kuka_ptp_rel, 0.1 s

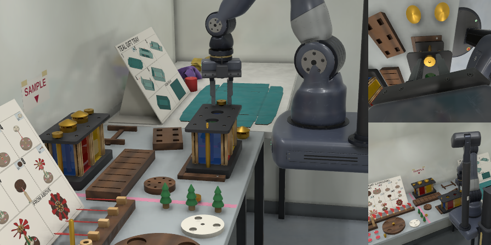R joints 14 18 121 0 40 62, 335 -67 148, 0 0 -100, -97 -24 0, 35. Torso joints 536. Base. Camera 36 1616 620, 23 -93 -30, -97 -23 -3

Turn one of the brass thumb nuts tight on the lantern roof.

PTP_REL {A1 0.10, A2 0.08, A3 -0.01, A4 0.04, A5 -0.02, A6 -12.75}
